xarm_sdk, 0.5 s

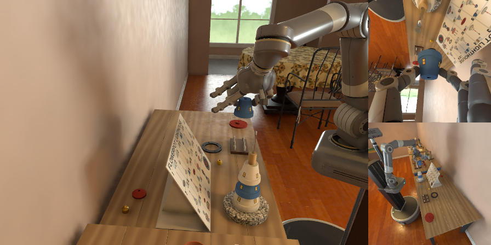R 388 341 419, 37 -46 -81, 79 62 1, 42, tips 0 -34 176, 30 107 171, 0 31 178, -30 106 171. Base. Camera 72 1185 759, 50 -75 -43, -83 -56 1
arm.set_servo_cartesian([388.0, 340.7, 419.3, 179.6, 35.9, 128.0])
arm.set_gripper_position(234)
arm.move_thumb(0.0, -34.5, 175.6)
arm.move_index(30.3, 106.9, 171.0)
arm.move_middle(0.0, 30.8, 177.7)
arm.move_ring(-30.3, 106.3, 171.4)
base.move(0.0, 0.0, 0.0)

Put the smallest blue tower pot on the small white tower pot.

arm.set_servo_cartesian([321.0, 383.6, 382.6, 179.8, 35.9, 129.6])
arm.set_gripper_position(152)
arm.move_thumb(0.0, -23.0, 172.8)
arm.move_index(30.3, 108.3, 170.8)
arm.move_middle(0.0, 13.3, 172.7)
arm.move_ring(-30.3, 108.3, 170.1)
